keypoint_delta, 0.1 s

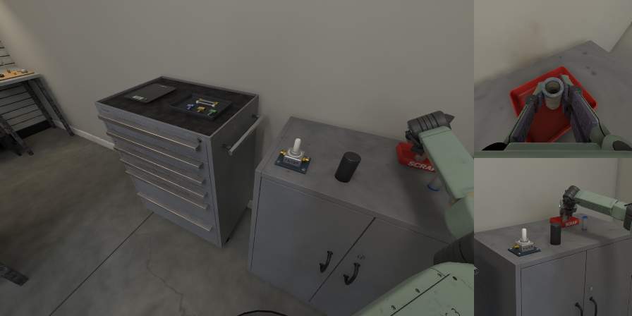R 665 409 542, 68 60 42, 52 0 -85, 26. Camera 459, 0 64 77, 100 0 0

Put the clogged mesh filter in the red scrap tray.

R500505499503500495497500505
